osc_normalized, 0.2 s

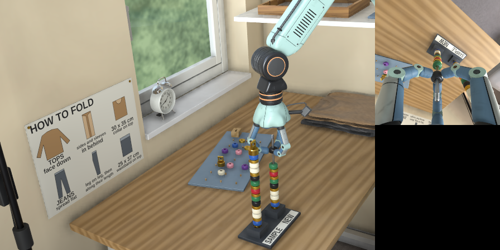R 295 330 203, 0 0 -100, -4 100 0, 19, tips 0 -18 132, 15 8 132, -15 8 132. Base. Camera -259 1373 817, 57 -72 -40, -80 -59 -10

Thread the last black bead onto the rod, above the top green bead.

[0.000, 0.000, 0.024, 0.000, 0.000, 0.000, 0.74, 0.000, -0.019, 0.006, 0.031, 0.013, 0.013, -0.026, 0.019, 0.007, 0.000, 0.000, 0.000]
